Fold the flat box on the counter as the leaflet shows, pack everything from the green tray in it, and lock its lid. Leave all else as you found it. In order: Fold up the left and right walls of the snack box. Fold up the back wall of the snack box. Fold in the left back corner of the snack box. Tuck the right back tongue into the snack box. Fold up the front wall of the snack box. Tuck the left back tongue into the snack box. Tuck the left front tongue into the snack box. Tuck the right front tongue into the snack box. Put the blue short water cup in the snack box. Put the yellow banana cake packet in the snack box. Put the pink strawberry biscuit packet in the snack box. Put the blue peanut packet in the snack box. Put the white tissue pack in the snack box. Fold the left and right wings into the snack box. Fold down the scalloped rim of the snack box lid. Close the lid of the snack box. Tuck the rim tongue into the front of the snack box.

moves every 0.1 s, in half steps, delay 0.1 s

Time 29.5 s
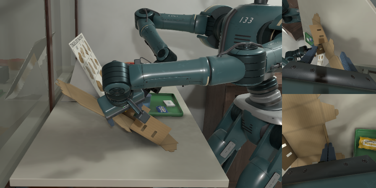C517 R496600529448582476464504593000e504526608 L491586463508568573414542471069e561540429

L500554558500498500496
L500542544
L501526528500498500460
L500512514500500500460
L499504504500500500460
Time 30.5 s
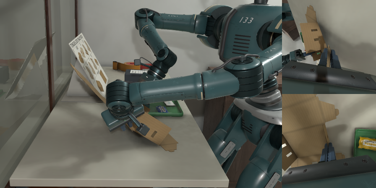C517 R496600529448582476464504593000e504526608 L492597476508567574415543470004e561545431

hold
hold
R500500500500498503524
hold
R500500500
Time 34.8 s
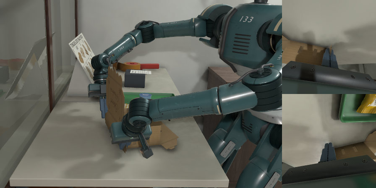C517 R469615533507591459599499515000e506537614 L489614475478575562406500466001e571550423

R508502500501572499500
R508502500501568499500
R510502498501568499500e499488499
R508502497501570499500e503524503
R507502496501572499500e504550498
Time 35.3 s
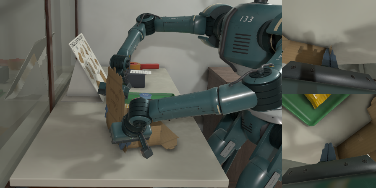C517 R472615533479591464587500450000e507534616 L489614475478575562406500466001e571550423

R506504494501580499500e503558486
R505504491501592499500e495548462
R505504489501602499500
R504504487501604499500
R504504490500582500500
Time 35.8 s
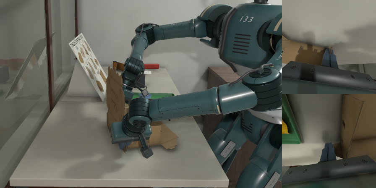C517 R474614531459591492520500402000e505545605 L489614475478575562406500467001e571550423

R504504496500542500500
R510504501500508497500
R520504502500488497500
R526504502501476499500
R527504501501470499500
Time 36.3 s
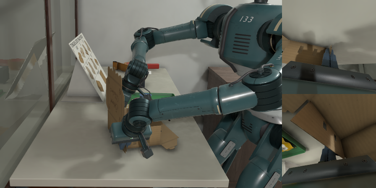C517 R477614531458591500498500400000e505547603 L489614474478575562406500466001e571550423

R524506498501472499500
R520504497501480499500
R511504500501486499500
R500504506503488497500
R496504507501492496510
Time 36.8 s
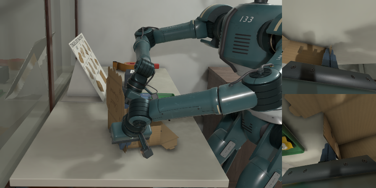C517 R481614530458590492518500402000e506546607 L489614475478575562406500466001e571550423

hold
R497502503501500499500
Re497492494
R501500501500498500500
R504500504500492500500
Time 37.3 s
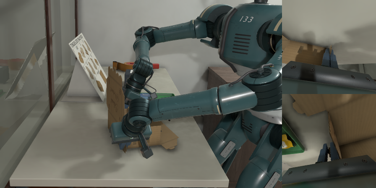C517 R480615531459591491521500402010e506545607 L489614475478575562406500466001e571550423

R509502508500484500500
R513500512500480500500
R507500518490482487500
R491498524472488465500
R478496529461492451500
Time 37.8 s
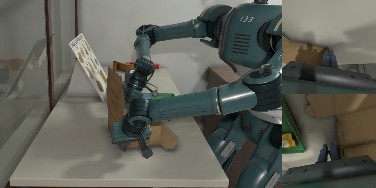C517 R483615534468593481535492406010e509543618 L489614475478575562406500466001e571550423

R474490527456494450500
R465488516464498460500e520518531
R453492500481498479500e503524494
R459500491
R479500491500500500500
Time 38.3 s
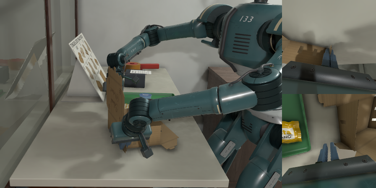C517 R473613538500589454529456415010e512547624 L489614475478575562406500466001e571550423

R494500497
hold
hold
hold
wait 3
R501500484
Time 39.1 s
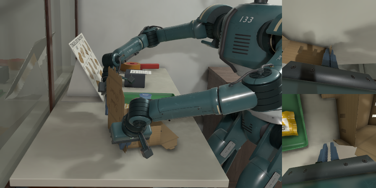C517 R471613538499589454529456415010e512547623 L489614475478575562406500466001e571550423

R504498470
R514498471
R524500481
R526502481
R524502478
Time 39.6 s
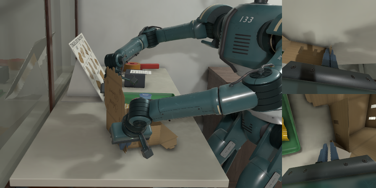C517 R476613532499589454529456415010e511547621 L489614474478575562406500466001e571550423

R519502477
R512502481
R507500484
R504500487
R501500493
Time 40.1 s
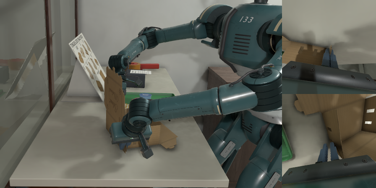C517 R479613527499589454529456415010e510547618 L489614474478575562406500466001e571550423

R499500499
R490500516
R481500532
R477500539
R479502533
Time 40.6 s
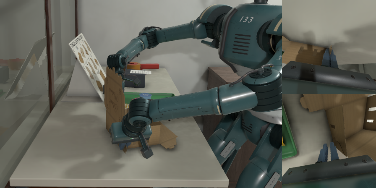C517 R476613532499589454529456415010e511547621 L489614475478575562406500466001e571550423

R488502519
hold
hold
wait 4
R520472519503474523504
R543450539507448545508
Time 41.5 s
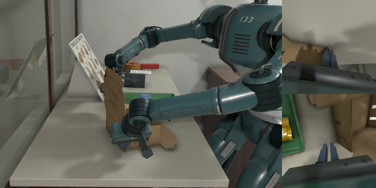C517 R476611536497589455539459417014e512546625 L489614475478575562406500466001e571550423

R565458542510440554500
R579480536512438551504
R586494532515438551500
R588500529517438549503
R588502518521440548500e517494522
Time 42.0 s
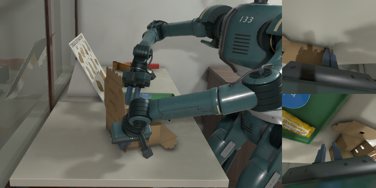C517 R497604546478588459589501454025e522540640 L489614475478575562406500467001e571550423

R586506502524440548504
R574510472525440546500
R562514443528442546504
R549514425529442547500e435538383
R541512426529446545500e442530373
